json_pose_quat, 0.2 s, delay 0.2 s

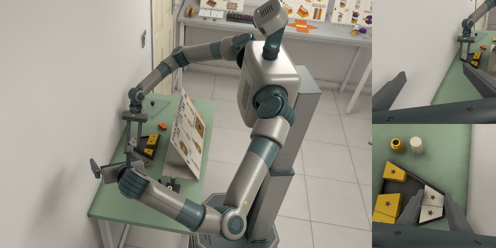R 635 -180 38, 11 44 -89, 97 -25 0, 46. L 669 323 459, 34 -81 -48, -94 -32 -12, 128. Base. Camera 522 1122 1350, -10 -73 -67, -99 9 5
{"right": {"position": [0.635, -0.180, 0.038], "rotation": [0.143, -0.769, -0.596, -0.183], "gripper": 0.046}, "left": {"position": [0.669, 0.323, 0.459], "rotation": [0.254, 0.683, -0.524, 0.441], "gripper": 0.128}, "base": [0.000, 0.000, 0.000]}

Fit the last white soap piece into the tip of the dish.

{"right": {"position": [0.636, -0.180, 0.038], "rotation": [0.144, -0.769, -0.596, -0.182], "gripper": 0.061}}
